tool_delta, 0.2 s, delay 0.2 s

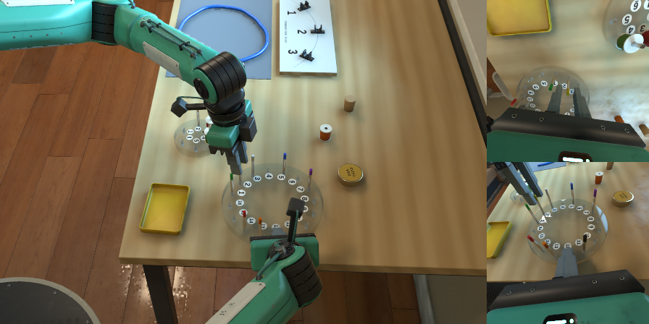R 59 883 612, -6 61 79, 100 0 7, 0. L -12 848 758, 15 99 -6, 35 1 94, 22. Camera 918, 0 74 67, 100 0 0

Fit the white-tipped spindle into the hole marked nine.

R495500504500499500501 L487513475500509500500
